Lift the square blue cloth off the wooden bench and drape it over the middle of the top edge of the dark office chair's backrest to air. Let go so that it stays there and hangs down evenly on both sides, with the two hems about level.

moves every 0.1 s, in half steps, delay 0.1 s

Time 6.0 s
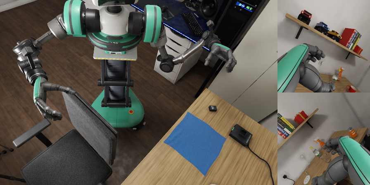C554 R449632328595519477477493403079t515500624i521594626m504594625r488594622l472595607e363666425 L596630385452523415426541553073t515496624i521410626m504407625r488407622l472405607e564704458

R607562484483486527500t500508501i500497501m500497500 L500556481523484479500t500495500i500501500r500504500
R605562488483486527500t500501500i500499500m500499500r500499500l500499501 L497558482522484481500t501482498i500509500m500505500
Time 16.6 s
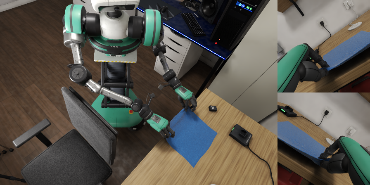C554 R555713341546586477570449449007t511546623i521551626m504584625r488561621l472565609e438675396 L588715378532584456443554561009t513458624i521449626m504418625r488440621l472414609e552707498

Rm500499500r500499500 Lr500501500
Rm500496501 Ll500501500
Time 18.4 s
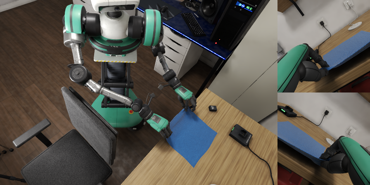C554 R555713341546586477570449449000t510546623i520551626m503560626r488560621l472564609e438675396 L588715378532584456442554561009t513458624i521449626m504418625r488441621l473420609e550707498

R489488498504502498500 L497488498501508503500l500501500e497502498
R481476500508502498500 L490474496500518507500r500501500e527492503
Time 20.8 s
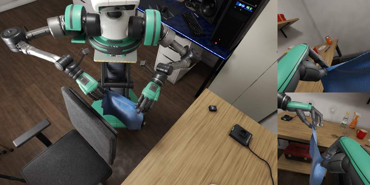C554 R468676375550586512558477422000t510546624i520551626m503559626r488560621l473564609e356650427 L510676353460584463527550583008t512457624i521450625m504419625r488441621l472427609e594679449

R416510537530504509500 L393508497500518500500l500501500
R418512529528510508500 L397512495498516499500r500501500l500501500
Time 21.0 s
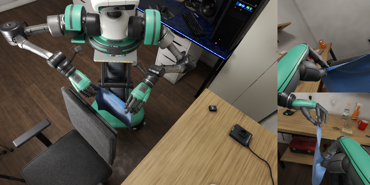C554 R458677380547586520558487419000t510546624i520552626m503559626r488560621l473564609e352648436 L498677353457584465533550580008t512457624i521450625m504419625r488440621l472428609e587684440

R420516518524514508500 L404514492498514499500
R421518505517520506500 L411516484499510502500l500501500
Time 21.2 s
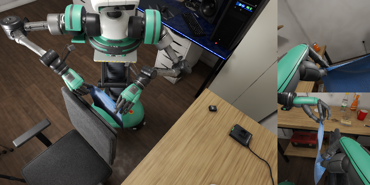C554 R449678383546585526554497416000t510546624i520552626m503559626r488560621l473564609e350645444 L487678352456584468538550578008t512457624i521450625m504419625r488441621l472428609e580688433

R425518488510524504500 L422518474499506502500r500499500
R432520476499526502500 L431520466l500501500
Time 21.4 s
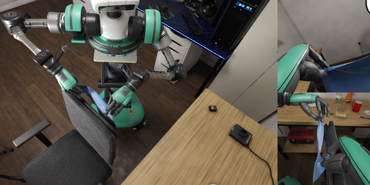C554 R441680383546584527547503412000t510546624i520552626m503559626r488560621l473564609e348643451 L477680351454584470540550577008t512457624i521450625m504419625r488441621l472429609e573691428

R440520467490528501500 L444520458500500500500
R449518461483528501500 L453518451500500500500r500501500l501501500
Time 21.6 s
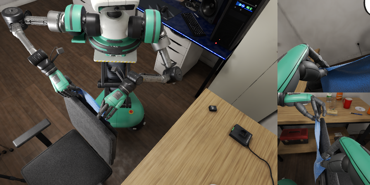C554 R434683379549585521538501407000t510546624i520552626m503559626r488560621l472564609e348641456 L470682347454584470541550576008t512457624i521450625m504419625r488440621l472429609e566693423

R457518459480524502500 L460516451
R463516461479522503500 L464516452500500500500l500501500
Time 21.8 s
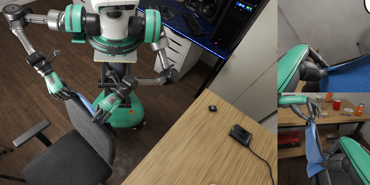C554 R429685374550586511528495404000t510546624i520551626m503559626r488560621l472564609e348640461 L465684342454584471542549576008t512457624i521450625m504419625r488441621l473430609e561693419

R467516463477520502500 L468514454500502500500r500499500
R469514466476518504500 L471512456498502499500
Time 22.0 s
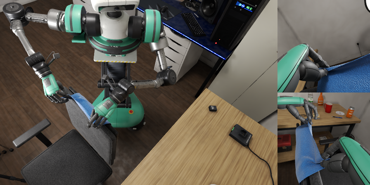C554 R426686371550586503522490403000t510546624i520551626m503559626r488560621l472564609e348639463 L462686338454584471542549576008t512457624i521450625m504419625r488441621l473430609e556692416

R471514468476518504500e499504513 L472514459501500498500l500501500
R472512469476516504500 L472512461501500498500r500501500
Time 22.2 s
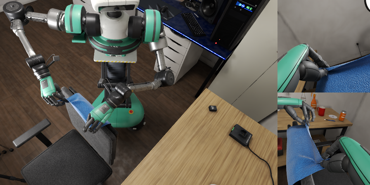C554 R421688365549587489514480403000t510546624i520551626m503559626r488560621l472564609e348638464 L457688332455585471544549575008t512457624i521450625m504419625r488440621l472430609e552691414

R474512470477514502500 L473512464501502498500
R477510473479514503500 L475510465l500501500
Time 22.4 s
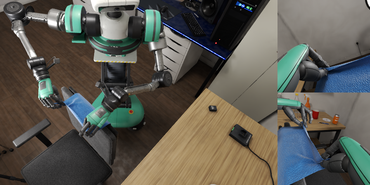C554 R418689362547586479509472404000t510546624i520551626m503559626r488560621l472564609e348639465 L454689328455585473545548576008t512457624i521450625m504419625r488441621l472431609e549690411

R482508479482510503500 L479508473e480482483
R488504485486506500500 L486506482500500500500r500499500e492480486
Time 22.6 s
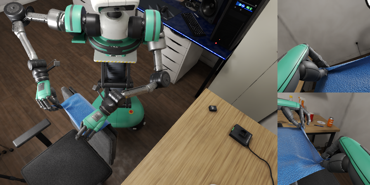C554 R416691358545585471504466406000t510546624i520551626m503559626r488560621l473564609e348640465 L451690325455585473545547576008t512457624i521450625m504419625r488441621l472431609e545688409

R494502491493504500500 L493502489l500501500
R499500497497502501500
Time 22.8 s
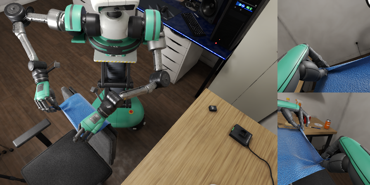C554 R414691357544583467503462407000t510546624i520551626m503559626r488560621l472564609e348641465 L450691323456586473546547576008t512457624i521450625m504419625r488441621l472432609e544686407

R501500498 Lr500501500
L503500499l501501500
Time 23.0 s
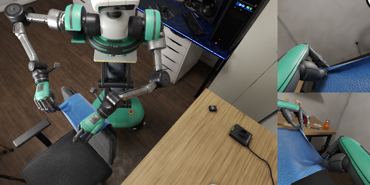C554 R414691357544583466502461408000t510546624i520551626m503559626r488560621l473564609e348642465 L450691323455585473545547576008t512457624i521450625m504419625r488440621l472432609e544686407

hold
Lr500499500l500501500
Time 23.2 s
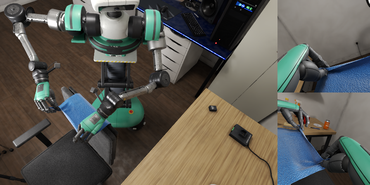C554 R414691356544583466502461408000t510546624i520551626m503559626r488560621l473564609e348642465 L450691323455585473545547576008t512457624i521450625m504419625r488441621l473433609e544686407

hold
Ll500501500
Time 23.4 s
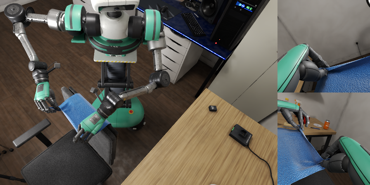C554 R414691356544583466502461408000t510546624i520551626m503559626r488560621l473564609e348642465 L450691323455585473545547576008t512457624i521450625m504419625r488441621l473433609e544686407

Lr500501500
Ll500501500
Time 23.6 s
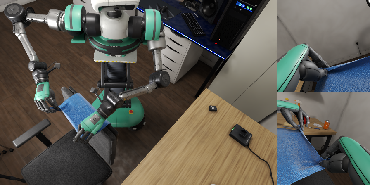C554 R414691356544583466502461408000t510546624i520551626m503559626r488560621l473564609e348642465 L450691323455585473545547576008t512457624i521450625m504419625r488440621l472434609e544686407

Rt506515494i500487495m501493499r500498500l500498500
R499498502t506489501i502508500m501498499r500498501l500496500 L500498500t505485494i499509496m500501500r500498500l500499500
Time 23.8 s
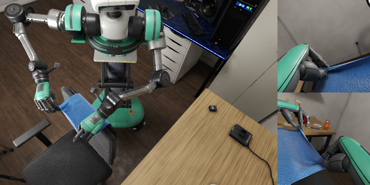C554 R414691356544583466502461408000t510546624i520551626m503559626r488560621l473564609e348642465 L450691323455585473545547576008t512457624i521450625m504419625r488441621l473434609e544686407

R499494502t507482500i502515499m501504498r500504501l500502500 L500494500t504502499i501491502m500503500r499491501l500494500
R500492500t507474499i501524498m501512498r500510500l500509500 L500490500t503520500i501479501m500504500r500486501l500488500
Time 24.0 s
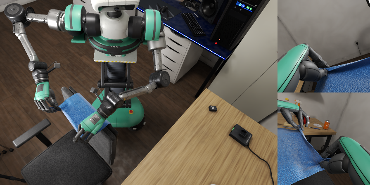C554 R414691356544583466502461408000t511544624i521551626m504557627r488559621l472562609e348642465 L450691323455585473545547576008t512457624i521450625m504419625r488441621l472434609e544686407

R502490501t502477499i500523498m500516500r500510500l499514500 L500490500t504524500i500475501m500504500r500489500l500489500
R502488501t499487500i499513500m500514500r500513500l500512500 L500490500t502522500i500479498r500490500l500493500
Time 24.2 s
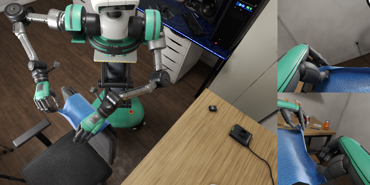C554 R414690356544583466502461408027t517525624i522569624m504565625r488566622l472568609e348641465 L450690323456585473545547576023t514468624i521439627m504422625r488430622l472426609e544685406

R501486503t498496501i499504501l500508500 L502486501t500511500i500489498
R499474506t498500501i500499501m500504500r500506500 L504474500t500503500i500496499
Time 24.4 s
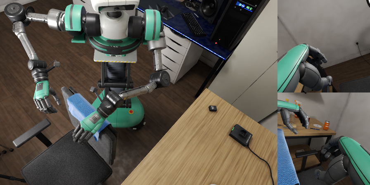C554 R414689357544583466502461408044t517516624i521578624m504574625r488573622l472576609e348641465 L450689322456585473545547576042t515481624i521425626m504423625r488425622l472422609e544685406

R496456510 L510458499
R493438515 L517438496
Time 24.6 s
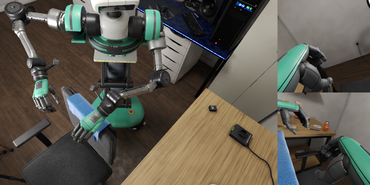C554 R414686357544583466502461408045t515517624i521577625m504576625r488576622l472578609e348640466 L451686322455585473545547576045t515483624i521423625m504424625r487423622l472421609e544684406

R492422521498500499500 L522422495
R491412525e511476542 L526412493
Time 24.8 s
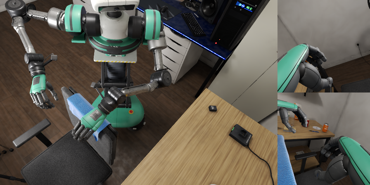C554 R413678359544583466502461408044t515517625i521577625m504576625r488577622l472579609e348638469 L453678322455585473545547576044t515483624i521423625m504424625r487423622l472421609e545682404

R489408529e512482548 L527408491
R491420525 L524420492
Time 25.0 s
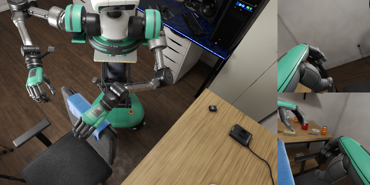C554 R412668362544583465502460408044t515517625i521577625m504576625r488577622l472579609e350635474 L456668321455585473545547575044t515483624i521423625m504424625r487423622l472421609e546677402

R493440519 L518440495
R495462508 L510462495
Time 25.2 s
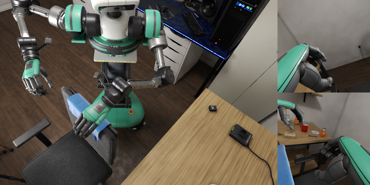C554 R411661365543583465502460408044t515517625i521577625m504576625r488577622l472579609e351633479 L458660320455585473545547576044t515483624i521423625m504424625r487423622l472421609e546673400

R498486503 L504486498
hold
